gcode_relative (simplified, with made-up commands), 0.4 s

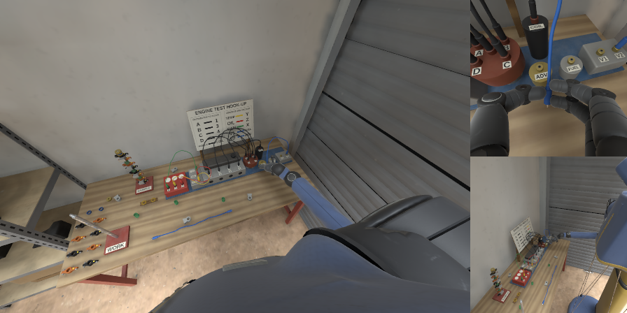R 729 -495 79, 66 -17 -73, -30 -95 -4, 5, tips 0 -16 158, 15 10 160, -15 14 159. Base. Camera 127 -33 1011, 62 -21 -75, -33 -94 0

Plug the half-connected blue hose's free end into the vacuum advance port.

G91 G1 X2.0 Y-3.3 Z21.6 A-6.0 B-16.1 C20.0 S0.0
M100 (thumb) 0.0 3.2 -1.5
M100 (index) 0.0 -3.2 -0.5
M100 (middle) 0.0 -1.4 -0.6
